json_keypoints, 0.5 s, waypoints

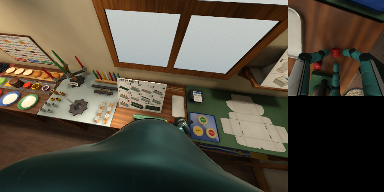R 341 -233 18, 0 0 -100, -97 25 0, 43, tips 0 -30 152, 26 15 153, -26 15 153. Base. Camera 97 11 887, 50 9 -86, 17 -99 0
{"arm": {"points": [341.7, -233.5, 137.5, 372.2, -241.0, 17.4, 310.7, -225.4, 17.6], "thumb": [0.0, -30.1, 152.3], "index": [26.0, 15.0, 152.6], "middle": [-25.9, 15.0, 152.5]}, "base": [0.0, 0.0, 0.000]}

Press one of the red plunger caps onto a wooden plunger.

{"arm": {"points": [341.6, -233.5, 138.0, 361.9, -238.6, 18.0, 321.1, -228.2, 18.0], "thumb": [0.0, -22.2, 151.4], "index": [17.1, 9.8, 150.8], "middle": [-17.0, 9.7, 150.7]}}
